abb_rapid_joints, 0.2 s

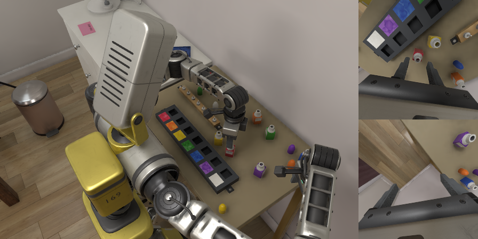R joints 106 76 -94 111 -82 99 -115, 380 -359 132, 0 0 -100, 51 86 0, 110. L joints 88 5 -82 93 88 -98 36, 377 -57 92, 0 0 -100, 79 61 0, 45. Torso joints 356. Base. Camera -85 -517 962, 32 56 -76, 83 -55 -6
T_ROB_R: MoveAbsJ [106.1,76.4,-94.5,111.0,-82.3,98.9,-114.5], vmax, fine, tool0;
T_ROB_R: g_MoveTo 110.0;
T_ROB_L: MoveAbsJ [87.5,4.7,-81.6,93.4,87.8,-98.3,35.8], vmax, fine, tool0;
T_ROB_L: g_MoveTo 45.0;
Set_torso [355.6];
Set_base [0.0,0.0,0.0];

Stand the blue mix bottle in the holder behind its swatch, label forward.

T_ROB_L: MoveAbsJ [87.1,4.7,-81.6,93.1,87.8,-98.1,35.4], vmax, fine, tool0;
